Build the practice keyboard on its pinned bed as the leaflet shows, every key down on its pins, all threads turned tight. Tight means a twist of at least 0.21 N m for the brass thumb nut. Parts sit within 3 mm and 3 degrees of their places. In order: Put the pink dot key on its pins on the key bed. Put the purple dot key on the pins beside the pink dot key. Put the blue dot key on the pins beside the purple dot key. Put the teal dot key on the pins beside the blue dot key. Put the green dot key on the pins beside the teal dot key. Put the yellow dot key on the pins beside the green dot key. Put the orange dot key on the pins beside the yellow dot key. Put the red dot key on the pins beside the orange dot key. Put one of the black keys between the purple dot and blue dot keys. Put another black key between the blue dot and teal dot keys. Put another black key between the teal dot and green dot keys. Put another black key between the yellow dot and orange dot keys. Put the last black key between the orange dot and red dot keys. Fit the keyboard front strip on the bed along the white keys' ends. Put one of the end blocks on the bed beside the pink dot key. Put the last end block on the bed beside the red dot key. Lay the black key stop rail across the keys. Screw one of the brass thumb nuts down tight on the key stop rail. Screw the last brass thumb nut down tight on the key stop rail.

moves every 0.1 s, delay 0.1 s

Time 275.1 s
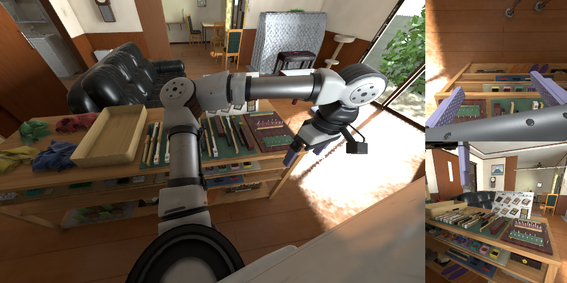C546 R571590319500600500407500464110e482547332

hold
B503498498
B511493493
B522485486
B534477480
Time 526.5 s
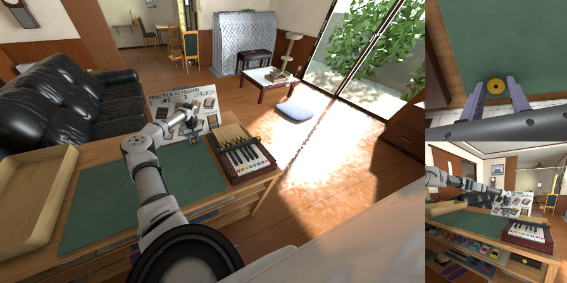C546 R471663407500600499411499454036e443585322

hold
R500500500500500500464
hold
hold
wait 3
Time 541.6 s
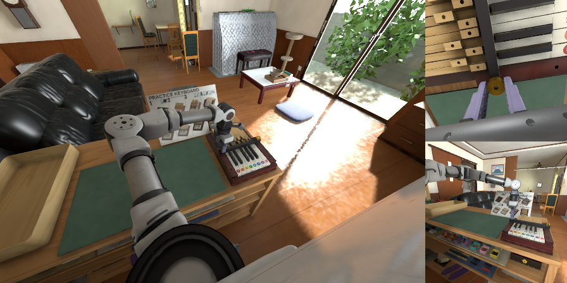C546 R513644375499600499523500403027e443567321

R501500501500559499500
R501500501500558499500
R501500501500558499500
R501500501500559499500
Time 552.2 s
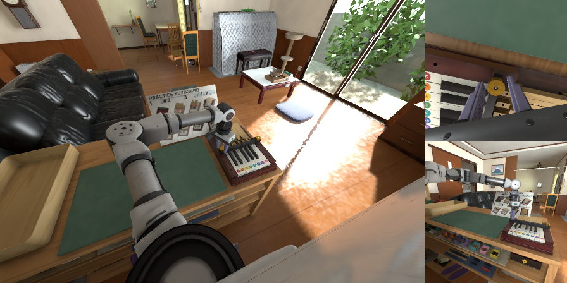C546 R513644375499600499424500565034e441571321

R501500501501460500500
R501500501501446500500
R500500501500443500500
R500499500500443500500
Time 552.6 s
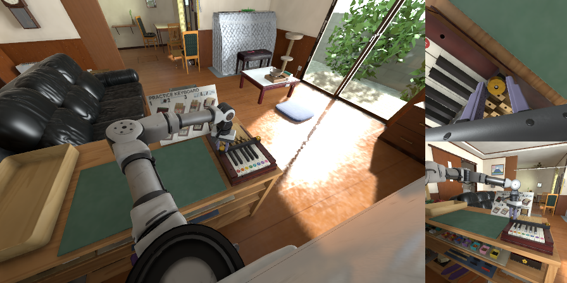C546 R513644375499600500400499498034e442570321

R500499500500442500500
R500499500501442500500
R500500500500443500500
R500500500500443500500
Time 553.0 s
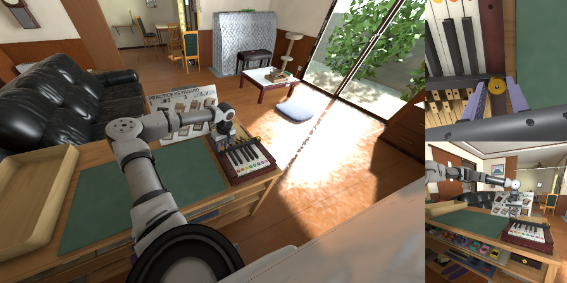C546 R513644375499600500425499434034e442568321

R500500500500442500500
R500500500501442500500
R500500500501443500500e500499500
R500500500500443500500
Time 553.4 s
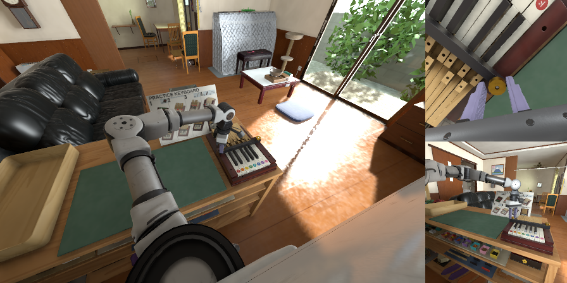C546 R513644375499600500506500400034e442566321

R500500500500442500500
R500500500500442500500
R501500500501443500500
R500500500500443500500
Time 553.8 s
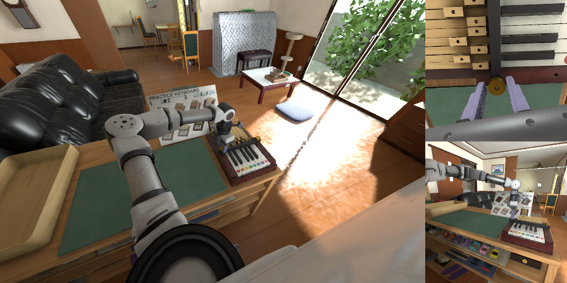C546 R513644375499600500576501435034e443565321

R500500500500442500500
R500500500500442500500
R501500499500443501500
R500500500500443501500
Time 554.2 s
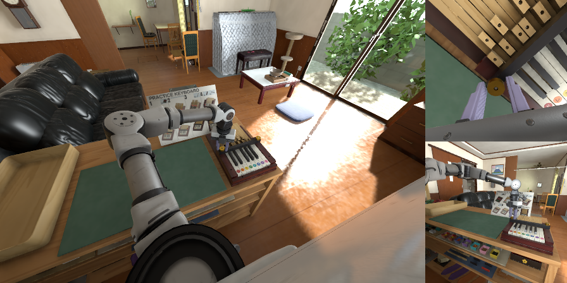C546 R513644375499600499600501500034e444562321

R500500500501442500500
R500499500501442500500
R500499499500442500500
R500500500500443500500
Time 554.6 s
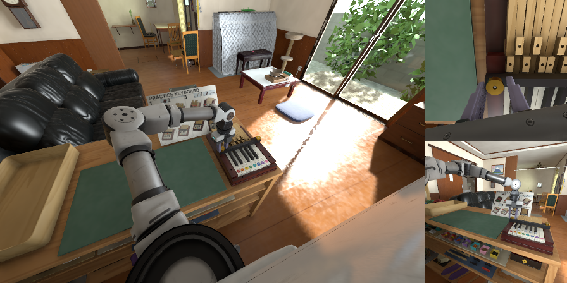C546 R513644375499600499562501579034e445559321

R500500500500444500500
R500500500500461500500
R500500500500482501500
hold
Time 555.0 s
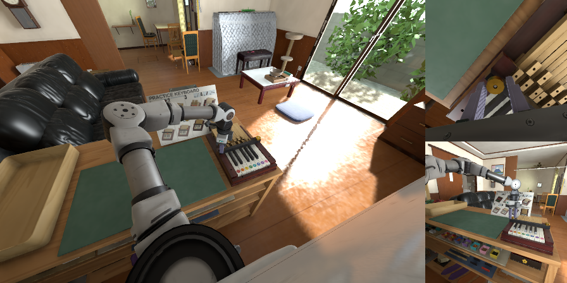C546 R513644375499600500521501598034e446556321

R500500500500500500489
hold
hold
hold
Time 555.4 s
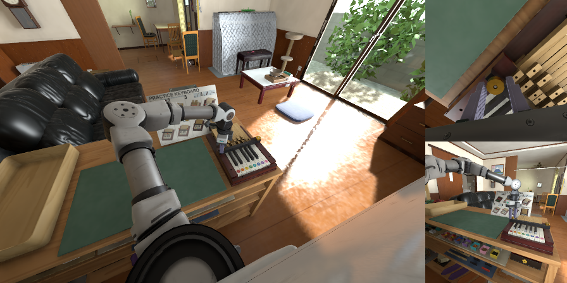C546 R513644375499600499521501598027e446556321

hold
hold
R500500501500500500495
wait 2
R500500501500522500500
R500500501500545500500
R500500501500557500500
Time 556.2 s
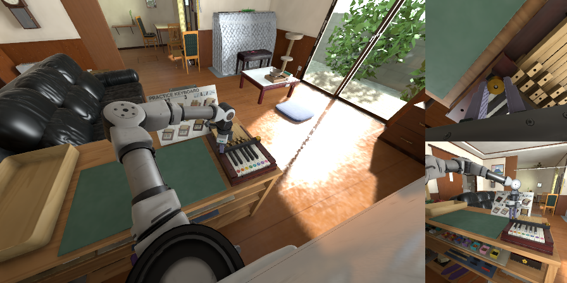C546 R513644375499600499539501592026e445557321

R500500501500558500500
R500500502500558500500
R500500502499558500500
R501500502499558500500
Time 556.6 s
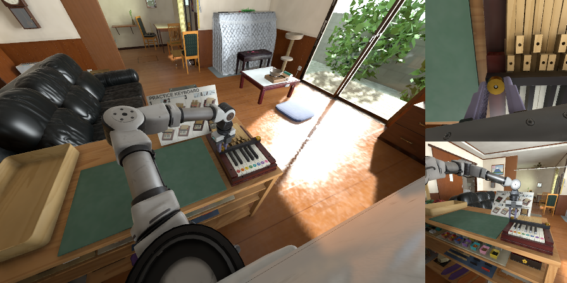C546 R513644375499600500593501536026e444561321

R501500502500558499500
R501500502500559499500
R501500502500556499500
R501500502500543499500
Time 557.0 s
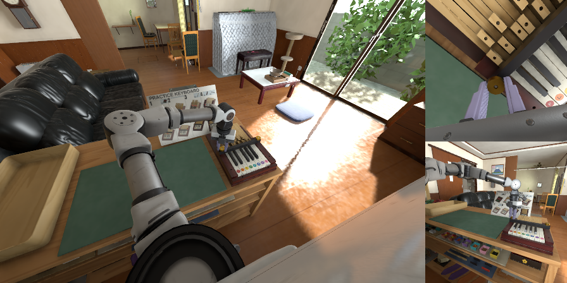C546 R513644375498600499591501458027e444563321

R501500502500530499500
R502500502500522499500
R502500502500520499500
R502500502501520499500
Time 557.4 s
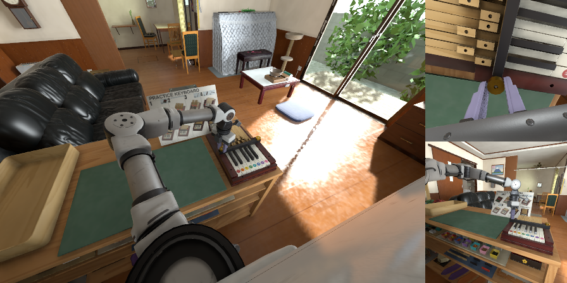C546 R513644375498600499566501425026e443565321

R502500502501522499500
R502500502500534499500
R502500502500548499500
R502500502500556499500
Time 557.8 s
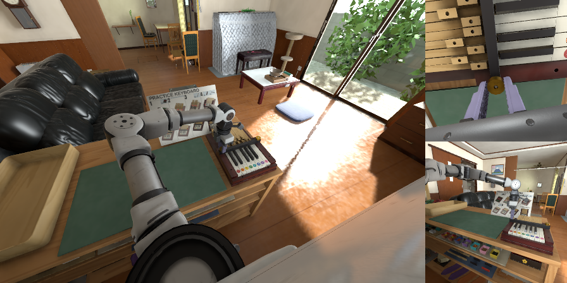C546 R513644375498600500532500405027e443566321

R502500502500558499500
R502500501500559499500
R502500501499559499500
R502500501499558499500
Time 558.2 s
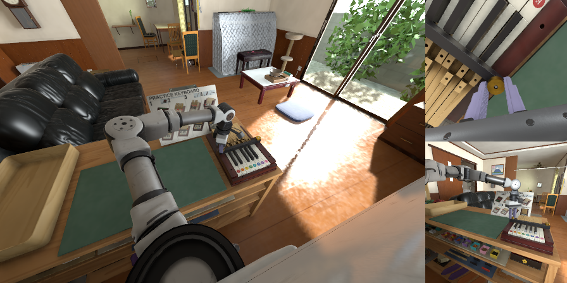C546 R513644375499600500454500411026e442568321

R502500501499558499500
R502500501500559499500
R501500501500559499500
R501500501500558499500
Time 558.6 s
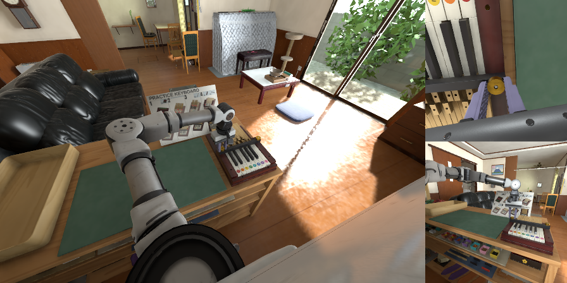C546 R513644375499600500404499471026e442569321

R501500501500558500500
R501500501500558500500
R501500501500555500500
R501500501500536500500
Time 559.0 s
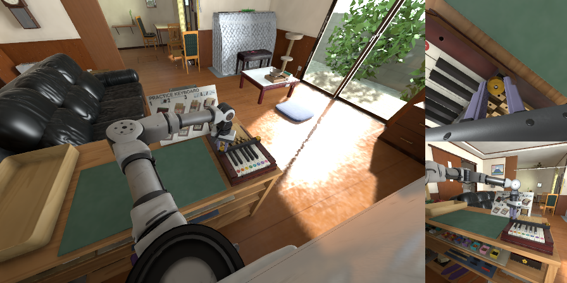C546 R513644375499600500417499556026e442571321

R501500501500515500500
hold
R500500501500501499500
hold
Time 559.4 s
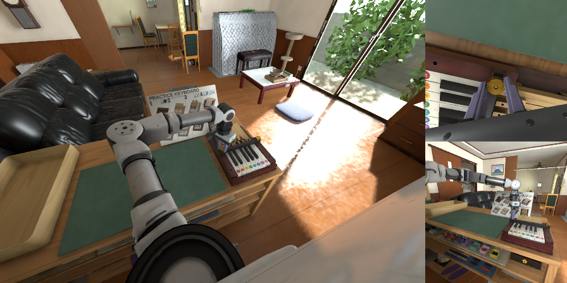C546 R513644375499600500425500567026e442571321

hold
R501500501500500500500
hold
hold
R500500500
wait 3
R500500500500500500510
R500500500500500500507
hold
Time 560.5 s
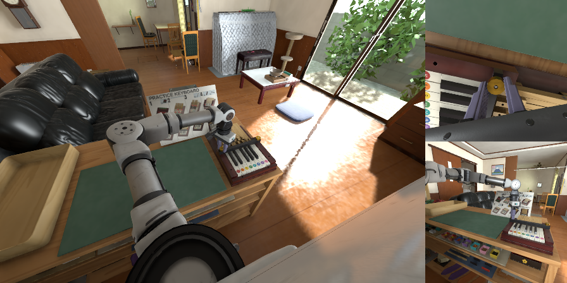C546 R513644375499600500426500567026e442571321

hold
hold
hold
R500500500500492500500
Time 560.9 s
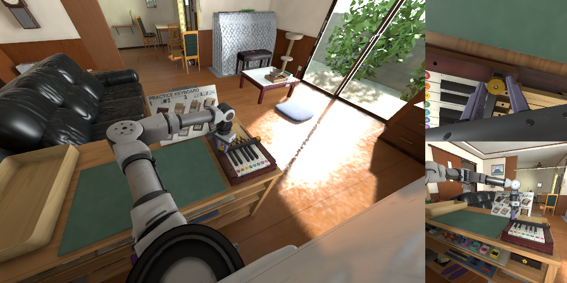C546 R513644375499600500426500567033e442571321

R500500501500471500500
R500500501500452500500
R500500500501444500500
R500499500501443500500
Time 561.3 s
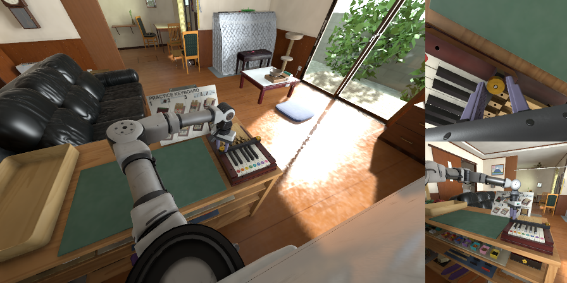C546 R513644375499600500402499518033e442570321

R500499500500442500500
R500500500500442500500
R500500500500443500500
R500500500500443500500
